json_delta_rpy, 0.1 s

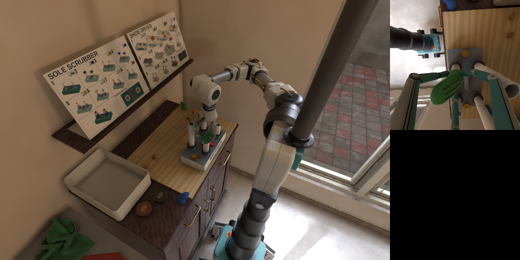R 346 -171 204, 0 0 -100, 82 -57 0, 33, tips 0 -21 198, 21 12 199, -20 12 199. Base. Camera 44 551 1019, 33 -64 -69, -89 -46 0

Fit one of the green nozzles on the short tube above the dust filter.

{"arm": {"position": {"x": 0.4, "y": 0.3, "z": -0.1}, "rotation": {"roll": -0.4, "pitch": -0.2, "yaw": -0.5}, "grip": 0.10}}
